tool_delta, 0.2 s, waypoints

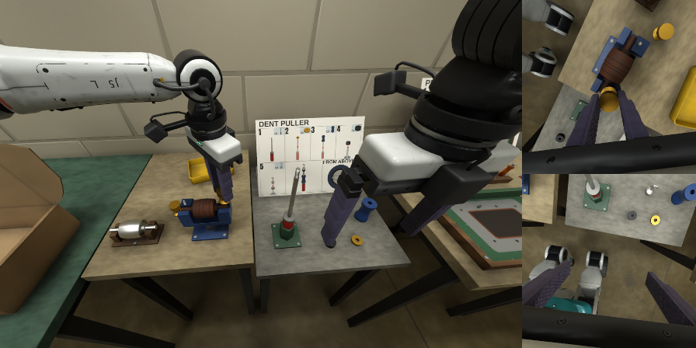R 173 261 149, 0 100 0, 99 0 12, 128. L -94 336 297, 0 100 0, -68 0 74, 31. Base. Camera 475, 0 68 73, 100 0 0

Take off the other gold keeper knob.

R500500500 L500500501500500442487 B500500500
